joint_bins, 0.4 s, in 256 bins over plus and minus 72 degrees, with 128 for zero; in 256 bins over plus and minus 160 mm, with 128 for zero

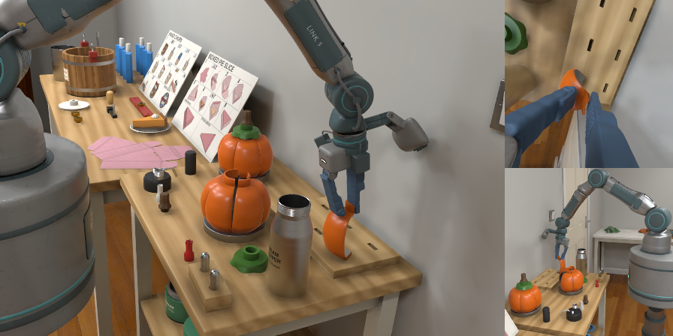R joints 8 53 89 5 28 74, 682 -87 133, 17 1 -99, 98 7 17, 22. Torso joints 312. Base. Camera 129 -902 622, 34 85 -40, 93 -35 5

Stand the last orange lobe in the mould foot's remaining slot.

128 128 128 128 128 128 7 128 128 128 128
